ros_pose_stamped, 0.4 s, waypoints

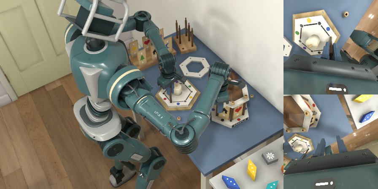R 339 -412 243, 0 0 -100, -42 -91 0, 36. L 296 -114 104, 0 0 -100, -99 -11 0, 10. Base. Camera -323 -1111 1413, 28 61 -74, 84 -53 -12
right_pose: {position: {x: 0.3395, y: -0.4115, z: 0.2427}, orientation: {x: 0.977, y: -0.214, z: 0.001, w: 0.000}}
right_gripper: {position: 0.0363}
left_pose: {position: {x: 0.2963, y: -0.1144, z: 0.1035}, orientation: {x: 0.744, y: -0.668, z: 0.001, w: 0.002}}
left_gripper: {position: 0.0102}
base: {forward: 0.0000, left: 0.0000, turn_left: 0.000}

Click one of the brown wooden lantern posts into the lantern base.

right_pose: {position: {x: 0.3404, y: -0.4119, z: 0.2426}, orientation: {x: 0.977, y: -0.214, z: 0.001, w: 0.000}}
left_pose: {position: {x: 0.2960, y: -0.1135, z: 0.1045}, orientation: {x: 0.744, y: -0.668, z: -0.004, w: -0.001}}
left_gripper: {position: 0.0292}
base: {forward: -0.0001, left: 0.0000, turn_left: 0.000}
